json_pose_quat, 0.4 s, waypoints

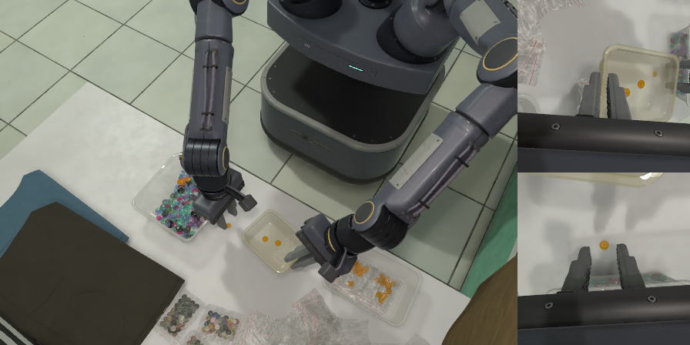R 644 0 48, 0 13 -99, 100 0 0, 28. L 662 180 90, 32 -50 -80, -17 -86 47, 7. Camera 961 305 968, -42 -29 -86, -55 83 -1
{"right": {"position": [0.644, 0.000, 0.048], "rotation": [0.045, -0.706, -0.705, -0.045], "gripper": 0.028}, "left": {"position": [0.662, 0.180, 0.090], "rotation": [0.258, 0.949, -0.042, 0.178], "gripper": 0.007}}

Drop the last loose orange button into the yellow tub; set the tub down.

{"right": {"position": [0.642, 0.001, 0.012], "rotation": [0.044, -0.704, -0.707, -0.042]}, "left": {"gripper": 0.005}}
